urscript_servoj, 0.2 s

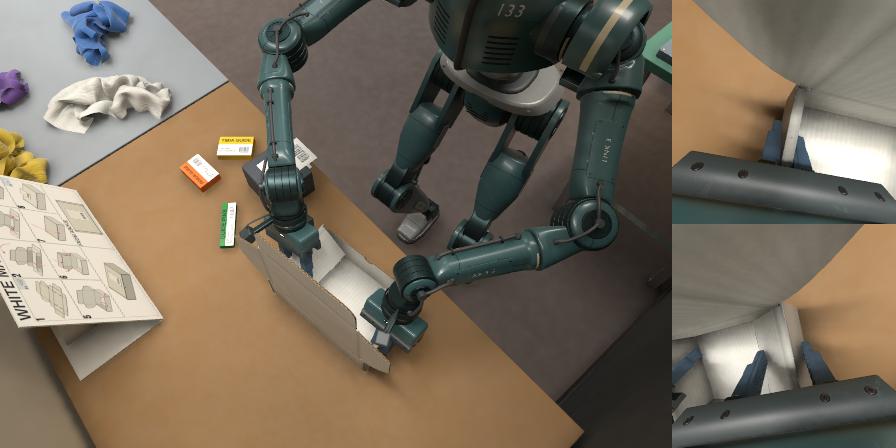R joints 81 14 -91 59 83 -61 50, 628 -33 53, 27 24 -93, -2 -97 -26, 49. L joints 63 28 -67 69 48 -69 39, 649 192 20, 45 0 -89, -2 -100 -1, 9. Torso joints 362. Base. Camera 856 346 1001, -33 -35 -88, -65 76 -7
servoj([1.4111, 0.2394, -1.5937, 1.0338, 1.4412, -1.0713, 0.8718]) # right
rq_move(142) # right
servoj([1.0921, 0.4841, -1.1633, 1.2109, 0.8291, -1.2008, 0.6762]) # left
rq_move(234) # left
set_torso([0.362])
set_base([0.000, 0.000, 0.0000])

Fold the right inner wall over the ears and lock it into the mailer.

servoj([1.4334, 0.1007, -1.6912, 0.9052, 1.3405, -1.1742, 0.9110]) # right
rq_move(156) # right
servoj([1.0773, 0.4934, -1.1661, 1.2271, 0.8024, -1.1677, 0.6953]) # left
rq_move(245) # left
set_base([0.000, 0.000, 0.0002])
